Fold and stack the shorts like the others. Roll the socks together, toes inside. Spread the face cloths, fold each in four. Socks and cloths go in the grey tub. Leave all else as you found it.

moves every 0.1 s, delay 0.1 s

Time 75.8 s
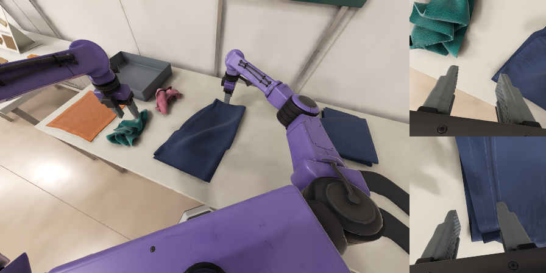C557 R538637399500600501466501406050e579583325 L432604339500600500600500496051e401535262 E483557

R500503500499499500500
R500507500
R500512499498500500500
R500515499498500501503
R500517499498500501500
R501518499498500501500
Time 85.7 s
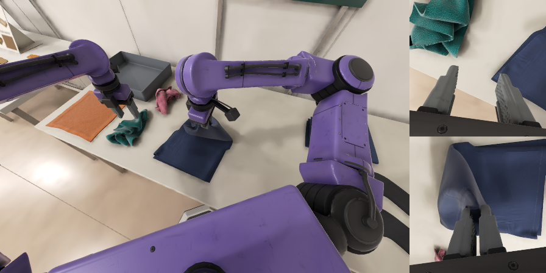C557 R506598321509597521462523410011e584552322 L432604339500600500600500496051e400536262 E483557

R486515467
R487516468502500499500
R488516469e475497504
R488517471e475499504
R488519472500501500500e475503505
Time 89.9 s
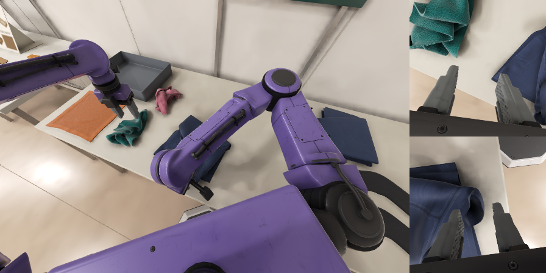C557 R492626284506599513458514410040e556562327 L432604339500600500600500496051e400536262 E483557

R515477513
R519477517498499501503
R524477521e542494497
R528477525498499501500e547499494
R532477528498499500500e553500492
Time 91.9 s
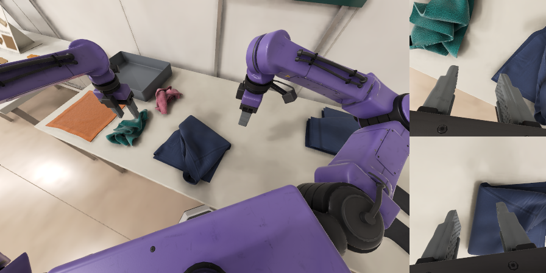C557 R543595331501600501462501408049e618564302 L432604339500600500600500496051e400536262 E483557

R512497511
hold
hold
hold
R500500500
hold
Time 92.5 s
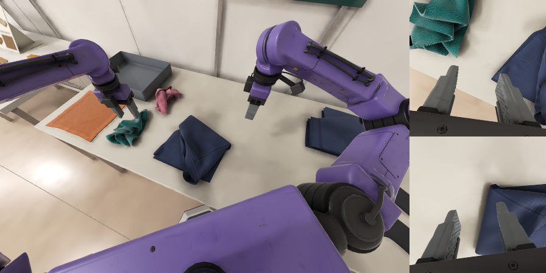C557 R547594335500600500462500408049e619564301 L432604339500600500600500496051e400536262 E483557

R496501498500500500504
R489502493500500499500
R480503487501501499503
R472505483502501499500
R467508479502501499503e483498518
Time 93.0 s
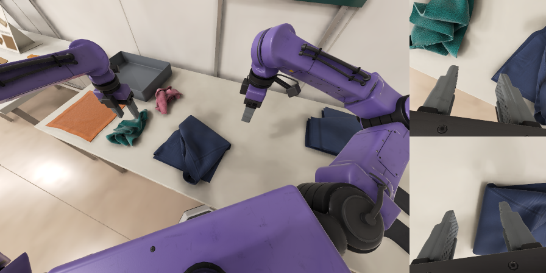C557 R540595331501600502461502408059e617563303 L432604339500600500600500496051e400536262 E483557

R464510476502501499500
R461512474502501499503
R460514473
R458516471502501500503
R459517470502501500500e465497524
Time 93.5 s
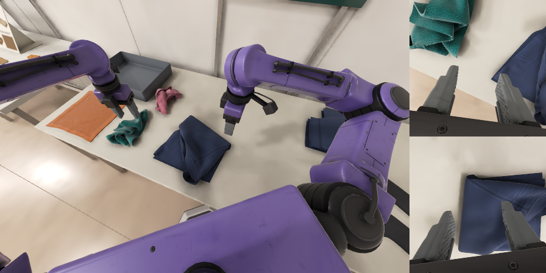C557 R524601320503600505460505409065e607561312 L432604339500600500600500496051e400536262 E483557

R460518470502502500503e461499524
R462518470502502499500
R464519471
R468520472502501500500
R470523473502500500503e462503515
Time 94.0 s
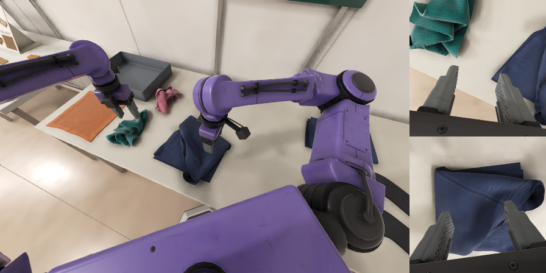C557 R511608309505600507458508410068e590560321 L432604339500600500600500496051e401536262 E483557

R472528473502500500500e462508514
R473533472e460513513
R474538472501500500500e458516511
R476539472502500500503e458518509
R478539474502500500500e458520506
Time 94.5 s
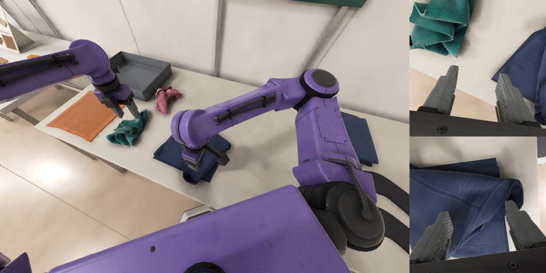C557 R500621298506599510458511410074e573564326 L432604339500600500600500496051e400536262 E483557

R481535477502500500500e463520504
R485530482502500500500
R490521487
R495512493
R498505497500500500500
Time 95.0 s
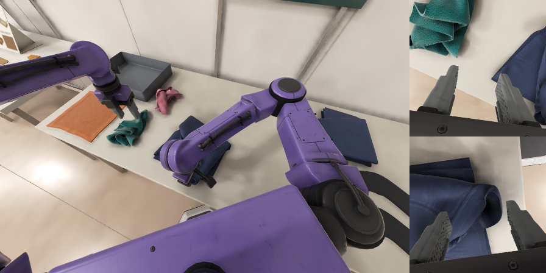C557 R494633291506599512458514410074e562570328 L432605339500600500600500496051e401536262 E483557

hold
R500500500
hold
R500500500500500500489
R498500498502500500500
R496501495503500499479
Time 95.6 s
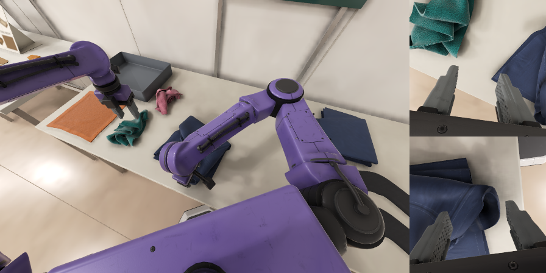C557 R493634290506599512458514410063e561571328 L432605339500600500600500496051e400536262 E483557

R494502493504500498500
R494504491505500498488
R494505491505500498500
R494506491505500498488
R494507492504500498500
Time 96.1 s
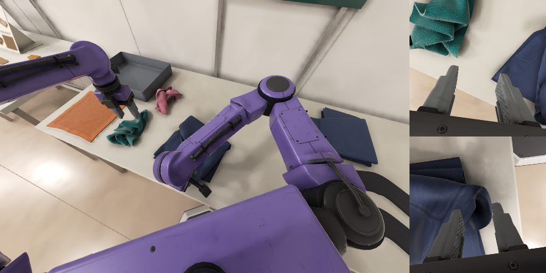C557 R491635287509598519458521412027e552568327 L432605339500600500600500496051e400536262 E483557

R495508494504500498497
R497510497504500499500e486504497
R499512499e493509499
R501516502
R502517503500500500500
